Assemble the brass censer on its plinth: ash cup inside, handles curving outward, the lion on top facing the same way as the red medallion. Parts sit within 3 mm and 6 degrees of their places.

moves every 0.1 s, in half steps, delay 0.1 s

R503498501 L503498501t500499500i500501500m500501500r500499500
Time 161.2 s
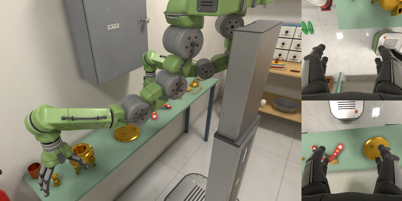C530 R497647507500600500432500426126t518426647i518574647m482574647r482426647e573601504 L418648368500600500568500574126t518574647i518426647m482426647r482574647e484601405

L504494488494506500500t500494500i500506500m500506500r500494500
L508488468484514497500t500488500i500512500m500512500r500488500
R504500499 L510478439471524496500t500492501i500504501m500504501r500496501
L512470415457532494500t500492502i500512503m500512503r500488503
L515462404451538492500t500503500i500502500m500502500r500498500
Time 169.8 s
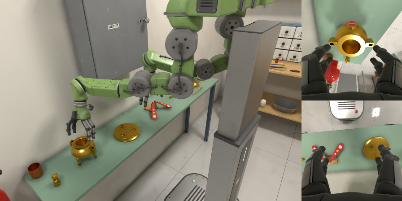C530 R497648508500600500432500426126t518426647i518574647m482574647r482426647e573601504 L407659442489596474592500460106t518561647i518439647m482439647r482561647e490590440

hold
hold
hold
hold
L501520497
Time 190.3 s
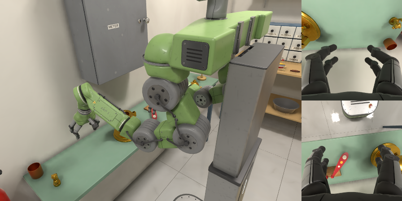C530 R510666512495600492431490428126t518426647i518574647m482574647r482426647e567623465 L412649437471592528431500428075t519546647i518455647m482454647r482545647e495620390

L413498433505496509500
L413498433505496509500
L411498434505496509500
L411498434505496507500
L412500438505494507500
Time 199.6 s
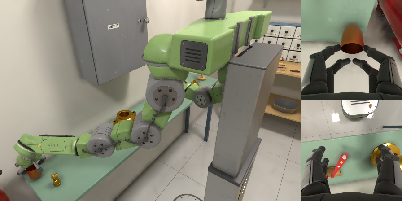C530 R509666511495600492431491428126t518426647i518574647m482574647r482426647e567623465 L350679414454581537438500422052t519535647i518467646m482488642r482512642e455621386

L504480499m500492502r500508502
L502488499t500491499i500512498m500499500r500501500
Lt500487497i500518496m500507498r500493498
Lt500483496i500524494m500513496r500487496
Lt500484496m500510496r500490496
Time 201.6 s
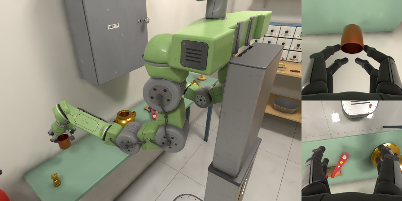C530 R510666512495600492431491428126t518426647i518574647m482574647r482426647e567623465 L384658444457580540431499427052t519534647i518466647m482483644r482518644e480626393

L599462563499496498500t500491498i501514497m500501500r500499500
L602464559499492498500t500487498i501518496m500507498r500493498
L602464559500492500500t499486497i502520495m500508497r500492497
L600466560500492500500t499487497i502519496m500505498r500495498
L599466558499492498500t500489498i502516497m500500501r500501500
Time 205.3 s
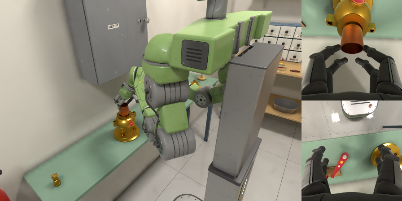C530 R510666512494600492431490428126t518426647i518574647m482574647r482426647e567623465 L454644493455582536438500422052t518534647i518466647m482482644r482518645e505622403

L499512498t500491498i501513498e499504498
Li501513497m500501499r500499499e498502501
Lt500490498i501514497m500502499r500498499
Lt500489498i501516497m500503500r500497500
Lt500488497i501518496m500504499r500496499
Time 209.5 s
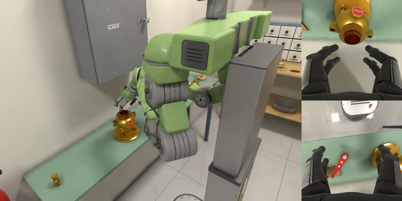C530 R510666512495600492431490428126t518426647i518574647m482574647r482426647e567623466 L458645489455582536438500422066t518541647i518459647m482460647r482540646e507623398

R519478589506498500500
R522472598507498502500
R525470599508498504500
R527466599509498507500
R530464596510500509500
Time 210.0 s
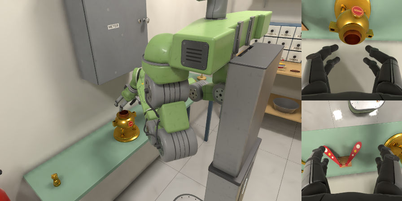C530 R514661533494600495432492427126t518426647i518574647m482574647r482426647e561620478 L458645489455582536438500422066t518541647i518459647m482460647r482540646e507623398

R531458593509500514500
R533456592510500518500
R540450583512504515500
R551442571515508512500
R560432551517512505500
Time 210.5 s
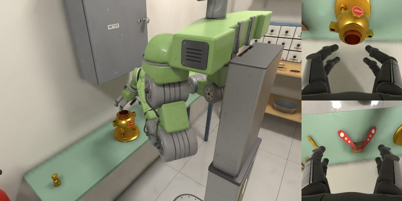C530 R522650560482598503433490426126t518426647i518574647m482574647r482426647e561616491 L458645489455582536438500422066t518541647i518459647m482460647r482540646e507623398

R565428532519516500500
R557436516518516496500
R543454508514512497500
R522474503508506497500
hold
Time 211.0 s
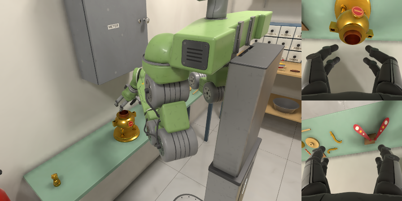C530 R537635569482597518425499434126t518426647i518574647m482574647r482426647e565612493 L458645489455582536438500422066t518541647i518459647m482460647r482540646e507623398

hold
hold
hold
hold
hold
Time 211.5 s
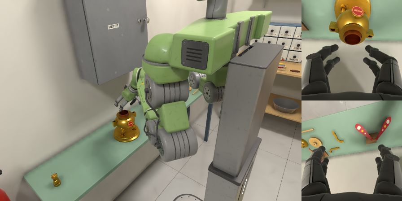C530 R538634570483597519425500434126t518426647i518574647m482574647r482426647e565612493 L458645489455582536438500422066t518541647i518459647m482460647r482540646e507623398

R502496493
hold
hold
hold
B500499500
B501496500
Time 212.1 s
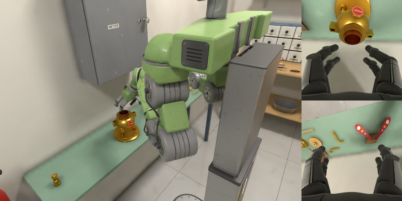C530 R538634569483597519425500434126t518426647i518574647m482574647r482426647e565612492 L458645489455582536438500422066t518541647i518459647m482460647r482540646e507623398

B502490500
B504483500
B505476500
B506469500
B507463499
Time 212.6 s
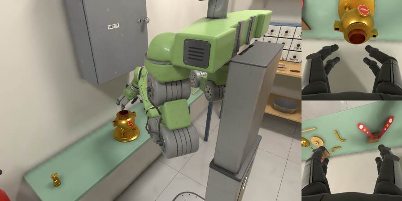C530 R540633574483597520425500434126t518426647i518574647m482574647r482426647e568612498 L461645494455582536438501422066t518541647i518459647m482460647r482540646e510623404

B509459499
B510454499
B511450500
B511445500
B512442500
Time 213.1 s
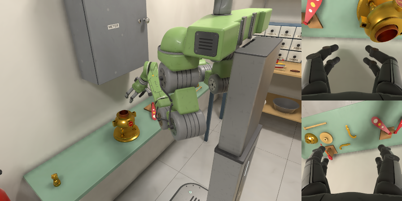C530 R551633594483597520424500434126t518426647i518574647m482574647r482426647e578612518 L471645515455582536437500422066t518541647i518459647m482460647r482540646e520623424

B513439499
B514437499
B514434499
B514433499
B514433499
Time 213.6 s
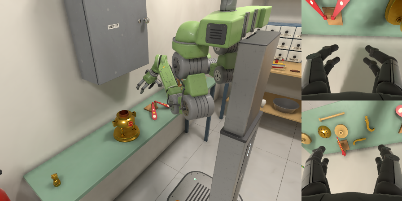C530 R566633623483597520424500435126t518426647i518574647m482574647r482426647e593612547 L487645544455582536437500422066t518541647i518459647m482460647r482540646e535623453

R501498497 B514434499
B513434500
B513436500
B513438500
B513441499
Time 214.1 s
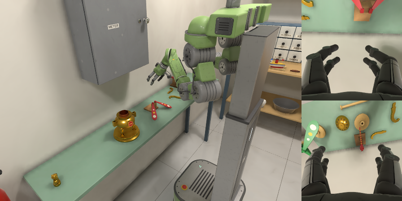C530 R583634655483597519424500435126t518426647i518574647m482574647r482426647e610612577 L503645575455582536437500422066t518541647i518459647m482460647r482540646e551623483

B512444499
B511448499
B510453500
B509458500
B508462500
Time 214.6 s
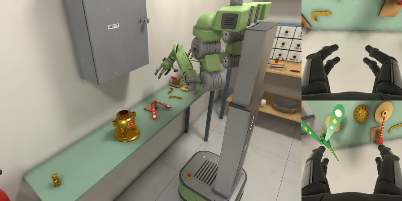C530 R597634680483597519424500435126t518426647i518574647m482574647r482426647e623612603 L516645601455582536437500422066t518541647i518459647m482460647r482540646e564623509

B506468499
B505474499
B504481500
B503487500
B501494500
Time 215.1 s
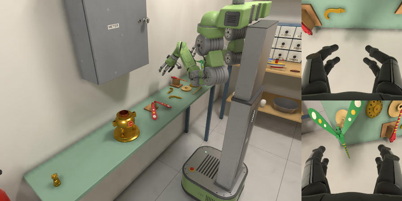C530 R604634694483597519424500435126t518426647i518574647m482574647r482426647e631612617 L524645615455582536437500423066t518541647i518459647m482460647r482540646e572623523

hold
hold
hold
hold
hold
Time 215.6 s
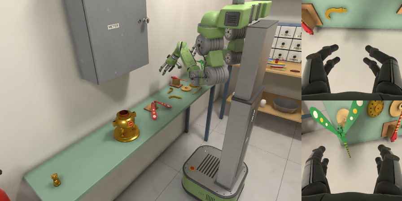C530 R605633695483597520424500435126t518426647i518574647m482574647r482426647e631612618 L524645616456582537437500423066t518541647i518459647m482460647r482540646e572623524

L503508503502492493500t500496500i500504500m500504500r500496500
L506516506505480485500t500491500i500510500m500510500r500490500
L510528511507468478500t500488500i500512500m500512500r500488500
L514536514509458471500t500488500i500512500m500512500r500488500
L512540517508454469500t500496499i500505499m500505499r500495499
